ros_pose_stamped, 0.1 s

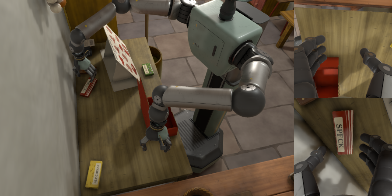R 657 -407 944, 0 0 -100, -70 71 0, 70, tips 0 -45 145, 23 43 147, 0 43 147, -23 43 147. L 570 228 1011, 10 11 -99, 93 -36 5, 74, tips 0 47 145, 23 -44 147, 0 -45 147, -23 -44 147. Base. Camera 846 588 1961, -33 -51 -79, -85 53 1
right_pose: {position: {x: 0.6568, y: -0.4067, z: 0.9443}, orientation: {x: -0.379, y: 0.926, z: 0.001, w: 0.002}}
right_gripper: {position: 0.0705}
right_thumb: {thumb_x: 0.0000, thumb_y: -0.0453, thumb_z: 0.1452}
right_index: {index_x: 0.0230, index_y: 0.0432, index_z: 0.1467}
right_middle: {middle_x: 0.0000, middle_y: 0.0429, middle_z: 0.1465}
right_ring: {ring_x: -0.0230, ring_y: 0.0433, ring_z: 0.1468}
left_pose: {position: {x: 0.5705, y: 0.2277, z: 1.0111}, orientation: {x: -0.823, y: -0.564, z: -0.071, w: 0.015}}
left_gripper: {position: 0.0736}
left_thumb: {thumb_x: 0.0000, thumb_y: 0.0467, thumb_z: 0.1454}
left_index: {index_x: 0.0230, index_y: -0.0441, index_z: 0.1469}
left_middle: {middle_x: 0.0000, middle_y: -0.0446, middle_z: 0.1470}
left_ring: {ring_x: -0.0230, ring_y: -0.0439, ring_z: 0.1468}
base: {forward: 0.0000, left: 0.0000, turn_left: 0.000}

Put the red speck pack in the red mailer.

right_pose: {position: {x: 0.6574, y: -0.4056, z: 0.9348}, orientation: {x: -0.379, y: 0.926, z: 0.001, w: 0.003}}
right_gripper: {position: 0.0711}
right_thumb: {thumb_x: 0.0000, thumb_y: -0.0457, thumb_z: 0.1452}
right_index: {index_x: 0.0230, index_y: 0.0436, index_z: 0.1468}
right_middle: {middle_x: 0.0000, middle_y: 0.0432, middle_z: 0.1465}
right_ring: {ring_x: -0.0230, ring_y: 0.0437, ring_z: 0.1468}
left_pose: {position: {x: 0.5705, y: 0.2277, z: 1.0112}, orientation: {x: -0.823, y: -0.564, z: -0.070, w: 0.015}}
left_gripper: {position: 0.0737}
left_thumb: {thumb_x: 0.0000, thumb_y: 0.0464, thumb_z: 0.1454}
left_index: {index_x: 0.0230, index_y: -0.0440, index_z: 0.1469}
left_middle: {middle_x: 0.0000, middle_y: -0.0449, middle_z: 0.1470}
left_ring: {ring_x: -0.0230, ring_y: -0.0443, ring_z: 0.1468}
base: {forward: 0.0000, left: 0.0001, turn_left: 0.000}
